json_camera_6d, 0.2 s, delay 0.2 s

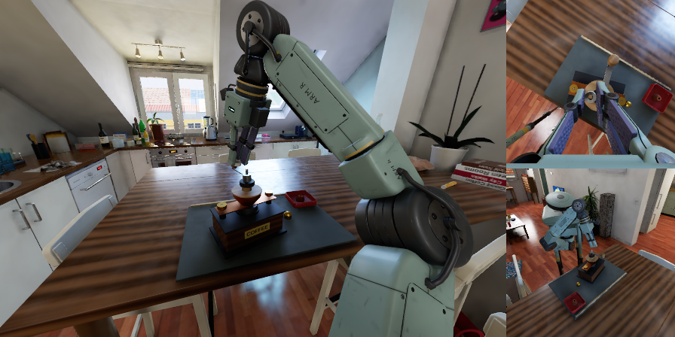R -40 -30 420, -23 79 57, 70 -27 66, 18. Base. Head 13 19. Camera 353, 0 -95 -32
{"arm": {"position": [-0.040, -0.030, 0.420], "rotation": [-0.670, -0.556, 0.491, 0.704, -0.269, 0.657], "gripper": 0.018}, "base": [0.000, 0.000, 0.000], "head": [0.226, 0.331]}

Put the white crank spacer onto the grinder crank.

{"arm": {"position": [-0.016, -0.027, 0.436], "rotation": [-0.678, -0.543, 0.495, 0.702, -0.278, 0.656], "gripper": 0.016}, "base": [0.000, 0.000, 0.000], "head": [0.225, 0.331]}
